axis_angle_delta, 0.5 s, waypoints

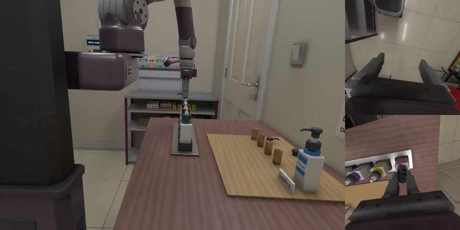R 403 -384 161, 1 0 -100, 100 -3 1, 22. L 440 248 272, 0 0 -100, 0 100 0, 94. Base. Camera -554 -312 310, 97 -2 -25, -1 -100 4

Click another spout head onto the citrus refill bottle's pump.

right rotation: 0.93 0.37 -0.02 0.5; gripper: 3.7
left position: 0.2 -0.2 0.0; rotation: 0.91 0.42 -0.05 0.1
base: 0.0 0.0 0.0
